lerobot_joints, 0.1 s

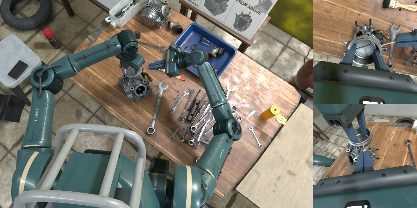R joints 60 30 -51 72 114 -74 112, 548 -56 167, -6 88 -48, 100 8 1, 1. L joints 91 12 -87 70 90 -94 -149, 532 30 160, 0 1 -100, -45 -89 -1, 47. Torso joints 250. Base. Camera 76 -118 1098, 31 2 -95, 12 -99 2
{"right_j1.pos": 60.1, "right_j2.pos": 29.9, "right_j3.pos": -51.2, "right_j4.pos": 71.8, "right_j5.pos": 113.6, "right_j6.pos": -73.9, "right_j7.pos": 112.2, "right_grip.pos": 1, "left_j1.pos": 91.0, "left_j2.pos": 11.6, "left_j3.pos": -87.0, "left_j4.pos": 69.6, "left_j5.pos": 89.7, "left_j6.pos": -93.8, "left_j7.pos": -148.7, "left_grip.pos": 42, "t1.pos": 249.6, "forward.pos": 0.0, "left.pos": 0.0, "turn_left.pos": 0.0}

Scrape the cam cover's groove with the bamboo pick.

{"right_j1.pos": 60.0, "right_j2.pos": 29.8, "right_j3.pos": -51.3, "right_j4.pos": 71.8, "right_j5.pos": 113.8, "right_j6.pos": -74.0, "right_j7.pos": 112.1, "right_grip.pos": 0, "left_j1.pos": 91.3, "left_j2.pos": 11.3, "left_j3.pos": -87.6, "left_j4.pos": 68.7, "left_j5.pos": 89.9, "left_j6.pos": -93.6, "left_j7.pos": -120.3, "left_grip.pos": 45, "t1.pos": 250.1, "forward.pos": 0.0, "left.pos": 0.0, "turn_left.pos": 0.0}
